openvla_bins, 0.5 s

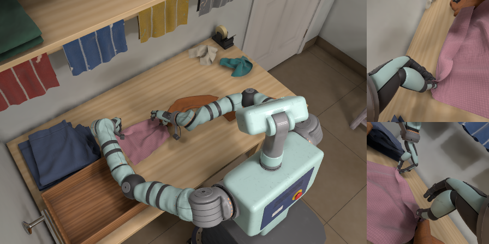R -123 -3 1426, -39 31 87, -78 -61 -13, 30, tips 13 18 105, 18 60 105, 3 61 105. L -305 43 1450, -1 54 84, -15 83 -54, 0, tips 13 -30 105, 18 -40 105, 3 -37 105. Base. Camera 2052, 2 -56 -83

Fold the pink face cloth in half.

133 139 139 141 135 183 95 128 128 128 128 128 128 128 128 128 128 128 128 128 128 128 0 128 128 128 128 128 128 128 128 128 128 128 128
